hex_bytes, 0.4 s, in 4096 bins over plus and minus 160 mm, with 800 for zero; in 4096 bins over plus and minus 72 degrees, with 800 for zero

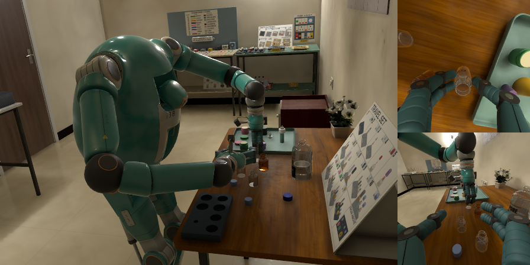R 95 458 1054, 32 16 94, 95 1 -32, 63, tips 0 -40 145, 12 39 147, -12 39 147. L 183 539 1252, 0 100 0, 7 0 100, 28, tips 0 23 145, 12 -21 147, -12 -22 147. Base. Camera 587, -3 34 94, 100 8 0

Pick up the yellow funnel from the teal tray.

8008008008008008008118008008008008008008008008008017F47C8800800800AEA80083C8008007BD8008007C57FE800800800
